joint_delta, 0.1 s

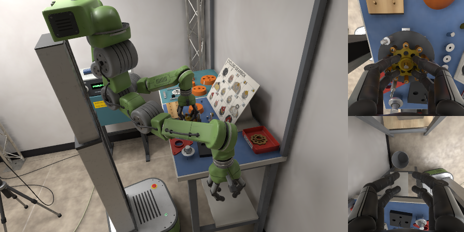R joints 64 -19 81 45 138 130 -96, 286 -576 131, 10 -2 -99, -97 24 -10, 25, tips 18 -20 146, 18 21 147, -18 21 147, -18 -20 147. L joints -38 -16 59 64 128 137 -30, 393 -50 83, 0 0 -100, 96 -28 0, 25, tips 18 21 147, 18 -20 147, -18 -21 147, -18 21 147. Torso joints 770. Base. Camera 9 -951 759, 27 79 -56, 92 -38 -11

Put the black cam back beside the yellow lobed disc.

Ri500500500m500500500r500500500 L499488546489467545467510t500505500i500495500m500495500r500505500 B500500500
